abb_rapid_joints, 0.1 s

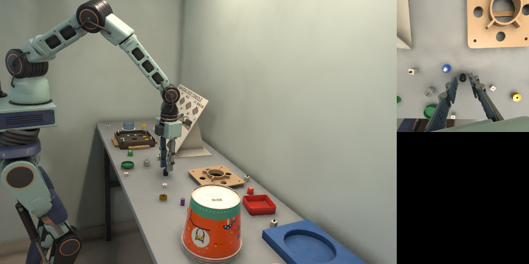R joints 59 55 23 91 -28 41 -27, 429 -369 48, 0 1 -100, 7 -100 -1, 34. Torso joints 416. Base. Camera -146 -1307 543, 58 76 -31, 81 -59 7
MoveAbsJ [59.2,54.6,23.1,90.8,-28.5,40.8,-26.6], vmax, fine, tool0;
g_MoveTo 33.8;
Set_torso [416.1];
Set_base [0.0,0.0,0.0];

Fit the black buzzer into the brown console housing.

MoveAbsJ [59.1,55.3,22.8,90.7,-28.7,40.1,-26.6], vmax, fine, tool0;
